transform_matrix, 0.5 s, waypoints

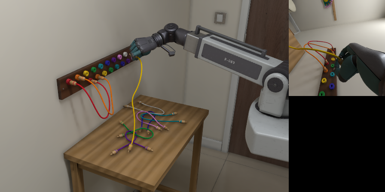R 684 -1 366, 71 21 -68, 5 94 34, 0, tips 18 43 103, 20 52 102, 7 32 68, -8 28 64, -17 31 56. Base. Camera 111 1177 784, 36 -84 -42, -92 -40 1
matrix: -0.707 0.054 0.705 0.684 0.277 0.939 0.205 -0.001 -0.651 0.340 -0.679 0.366; gripper: 0.000; thumb: 0.018 0.043 0.103; index: 0.020 0.052 0.102; middle: 0.007 0.032 0.068; ring: -0.008 0.028 0.064; little: -0.017 0.031 0.056
base: 0.000 0.000 0.000

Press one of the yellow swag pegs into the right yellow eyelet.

matrix: -0.710 0.052 0.703 0.671 0.275 0.938 0.208 0.000 -0.649 0.341 -0.680 0.371; thumb: 0.019 0.054 0.096; index: 0.022 0.043 0.095; middle: 0.007 0.033 0.070; ring: -0.008 0.028 0.063; little: -0.016 0.031 0.057
